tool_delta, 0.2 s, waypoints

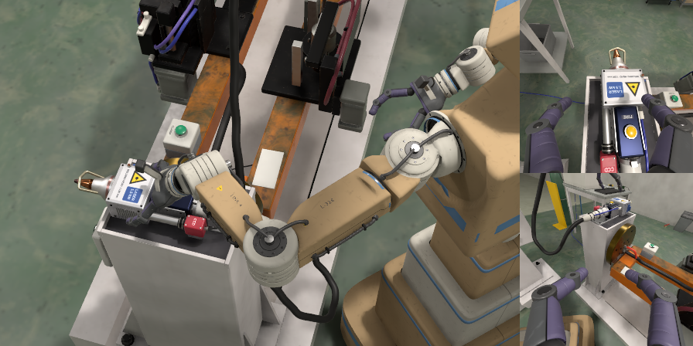R 221 1471 1053, -84 45 -30, -37 -6 93, 55, tips 0 -36 146, 0 36 146. L -302 1444 860, -62 74 26, 28 -10 95, 105, tips 0 61 145, 0 -60 147. Camera 1780, -3 85 53, 100 4 0

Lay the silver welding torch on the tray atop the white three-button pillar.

R500500500t500500500 L529461493501500500501t500500500i500500499
